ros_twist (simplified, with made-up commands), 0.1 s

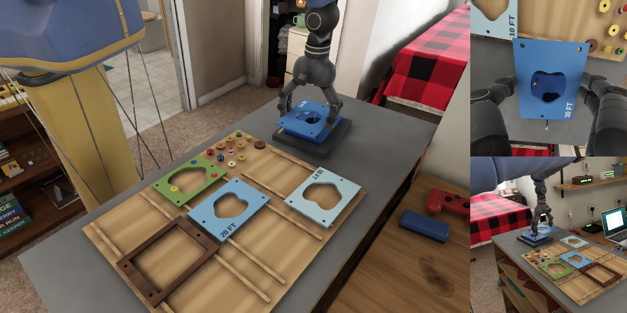R 812 24 981, -1 1 -100, -98 21 1, 113, tips 0 -68 177, 15 68 179, -15 68 179. Camera 953 -728 1438, -35 69 -63, 91 42 -4

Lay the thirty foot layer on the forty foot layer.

twist: {linear: {x: 0.006, y: 0.222, z: -0.010}, angular: {x: 0.00, y: 0.00, z: 0.00}}
gripper: {position: 0.099}
thumb: {thumb_x: 0.000, thumb_y: 0.000, thumb_z: 0.000}
index: {index_x: 0.000, index_y: 0.000, index_z: 0.000}
middle: {middle_x: 0.000, middle_y: 0.000, middle_z: 0.000}
